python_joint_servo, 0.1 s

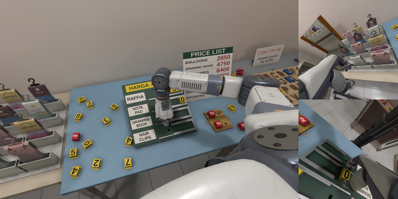R joints 46 57 -64 102 80 -93 -124, 436 -314 89, 33 -9 -94, -91 25 -34, 30, tips 15 24 124, 24 68 126, 6 69 125, -10 43 56, -22 42 51. L joints 64 87 -69 127 54 -67 62, 470 390 264, 0 1 -100, -97 -25 0, 37, tips 15 -20 124, 24 -73 125, 6 -73 125, -10 -41 66, -21 -39 59. Torso joints 809. Base. Head -31 49. Camera 117 -40 696, 56 -33 -76, -51 -86 0
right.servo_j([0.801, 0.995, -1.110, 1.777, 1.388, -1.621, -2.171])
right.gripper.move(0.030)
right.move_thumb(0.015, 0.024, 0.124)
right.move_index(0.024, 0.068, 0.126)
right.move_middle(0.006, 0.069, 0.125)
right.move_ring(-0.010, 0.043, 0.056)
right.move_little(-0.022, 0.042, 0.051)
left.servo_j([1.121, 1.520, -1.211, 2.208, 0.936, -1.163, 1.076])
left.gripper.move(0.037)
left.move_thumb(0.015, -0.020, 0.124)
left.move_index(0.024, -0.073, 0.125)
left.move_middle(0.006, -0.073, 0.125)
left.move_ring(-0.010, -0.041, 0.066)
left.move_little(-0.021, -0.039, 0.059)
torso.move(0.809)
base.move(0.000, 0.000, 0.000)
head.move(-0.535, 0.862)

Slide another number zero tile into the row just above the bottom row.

right.servo_j([0.787, 1.001, -1.107, 1.767, 1.387, -1.595, -2.179])
right.gripper.move(0.014)
right.move_thumb(0.016, 0.039, 0.121)
right.move_index(0.023, 0.061, 0.124)
right.move_middle(0.006, 0.063, 0.123)
right.move_little(-0.021, 0.041, 0.052)
left.move_thumb(0.015, -0.021, 0.124)
left.move_index(0.024, -0.072, 0.125)
left.move_ring(-0.010, -0.040, 0.065)
left.move_little(-0.021, -0.039, 0.058)
head.move(-0.533, 0.862)
